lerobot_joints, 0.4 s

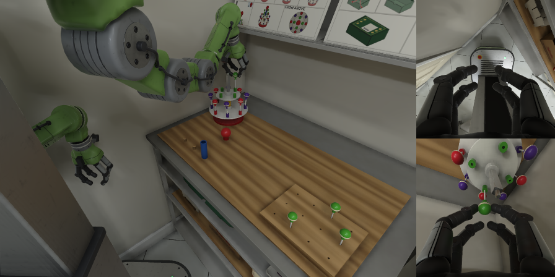R joints 21 48 12 57 137 120 55, 698 -442 225, 31 -16 -94, 45 89 0, 19, tips 18 -18 147, 18 16 147, -18 10 145, -18 -11 144. L joints -39 -55 55 101 44 -125 173, 242 69 25, 0 0 -100, 0 -100 0, 29, tips 18 23 147, 18 -22 146, -18 -22 146, -18 23 146. Torso joints 734. Base. Camera -320 -386 619, 80 7 -60, 5 -100 -6
{"right_j1.pos": 20.9, "right_j2.pos": 47.7, "right_j3.pos": 12.3, "right_j4.pos": 57.4, "right_j5.pos": 137.3, "right_j6.pos": 119.7, "right_j7.pos": 54.6, "right_grip.pos": 15, "right_thumb_x.pos": 18.4, "right_thumb_y.pos": -18.4, "right_thumb_z.pos": 146.6, "right_index_x.pos": 18.4, "right_index_y.pos": 16.4, "right_index_z.pos": 146.5, "right_middle_x.pos": -18.4, "right_middle_y.pos": 9.6, "right_middle_z.pos": 144.6, "right_ring_x.pos": -18.4, "right_ring_y.pos": -10.7, "right_ring_z.pos": 144.4, "left_j1.pos": -38.7, "left_j2.pos": -55.4, "left_j3.pos": 55.4, "left_j4.pos": 100.6, "left_j5.pos": 44.0, "left_j6.pos": -125.4, "left_j7.pos": 172.7, "left_grip.pos": 23, "left_thumb_x.pos": 18.4, "left_thumb_y.pos": 22.8, "left_thumb_z.pos": 146.6, "left_index_x.pos": 18.4, "left_index_y.pos": -22.5, "left_index_z.pos": 146.3, "left_middle_x.pos": -18.4, "left_middle_y.pos": -22.5, "left_middle_z.pos": 146.3, "left_ring_x.pos": -18.4, "left_ring_y.pos": 22.5, "left_ring_z.pos": 146.3, "t1.pos": 733.6, "forward.pos": 0.0, "left.pos": 0.0, "turn_left.pos": 0.0}

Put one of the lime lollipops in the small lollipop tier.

{"right_j1.pos": 20.6, "right_j2.pos": 45.8, "right_j3.pos": 12.0, "right_j4.pos": 59.0, "right_j5.pos": 137.8, "right_j6.pos": 117.6, "right_j7.pos": 55.7, "right_grip.pos": 3, "right_thumb_x.pos": 18.4, "right_thumb_y.pos": -13.9, "right_thumb_z.pos": 145.2, "right_index_x.pos": 18.4, "right_index_y.pos": 9.5, "right_index_z.pos": 144.3, "right_middle_x.pos": -18.4, "right_middle_y.pos": 9.3, "right_middle_z.pos": 144.5, "right_ring_x.pos": -18.4, "right_ring_y.pos": -10.4, "right_ring_z.pos": 144.3, "left_j1.pos": -38.7, "left_j2.pos": -55.3, "left_j3.pos": 55.4, "left_j4.pos": 100.6, "left_j5.pos": 44.0, "left_j6.pos": -125.4, "left_j7.pos": 172.7, "left_grip.pos": 23, "left_thumb_x.pos": 18.4, "left_thumb_y.pos": 23.4, "left_thumb_z.pos": 146.9, "left_index_x.pos": 18.4, "left_index_y.pos": -22.6, "left_index_z.pos": 147.0, "left_middle_x.pos": -18.4, "left_middle_y.pos": -22.6, "left_middle_z.pos": 147.0, "left_ring_x.pos": -18.4, "left_ring_y.pos": 22.6, "left_ring_z.pos": 147.0, "t1.pos": 733.7, "forward.pos": 0.0, "left.pos": 0.0, "turn_left.pos": 0.0}
